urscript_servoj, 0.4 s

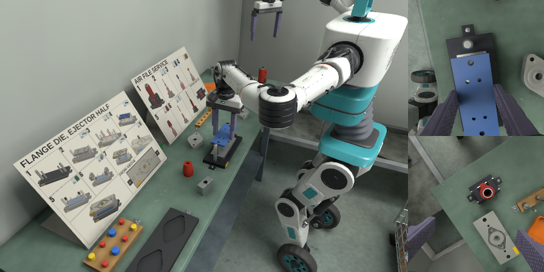R joints 110 36 -93 79 -76 102 -108, 520 -219 278, 0 0 -100, 47 88 0, 128. L joints 68 86 -74 122 86 -86 -41, 344 388 88, 0 -1 -100, 98 22 0, 56. Torso joints 356. Base. Camera -125 1102 706, 50 -63 -59, -79 -62 -1
servoj([1.9227, 0.6333, -1.6201, 1.3814, -1.3193, 1.7796, -1.8872]) # right
rq_move(0) # right
servoj([1.1861, 1.5025, -1.2898, 2.1341, 1.4965, -1.4923, -0.7224]) # left
rq_move(144) # left
set_torso([0.356])
set_base([0.000, 0.000, 0.0000])

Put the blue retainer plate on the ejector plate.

servoj([1.9227, 0.6345, -1.6200, 1.3829, -1.3193, 1.7793, -1.8869]) # right
servoj([1.1618, 1.5051, -1.3043, 2.1293, 1.4770, -1.4535, -0.7208]) # left
rq_move(164) # left
set_base([0.000, 0.000, 0.0002])
